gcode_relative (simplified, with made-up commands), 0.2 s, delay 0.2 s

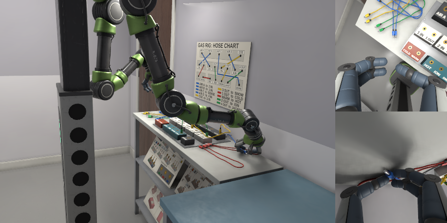R 624 -220 857, 17 62 -77, -78 56 28, 5, tips 0 -12 130, 12 12 131, -12 7 131. L 358 339 1060, 11 33 -94, 48 -84 -24, 16, tips 0 17 129, 12 -16 131, -12 -16 130. Base. Camera -215 -1118 1334, 41 88 -24, 91 -42 3

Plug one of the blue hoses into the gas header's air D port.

T1 G91 G1 X0.0 Y0.0 Z0.0 A0.0 B0.0 C0.0 S0.6
T1 M100 (index) 0.0 -0.9 -0.1
T1 M100 (middle) 0.0 -1.2 -0.2
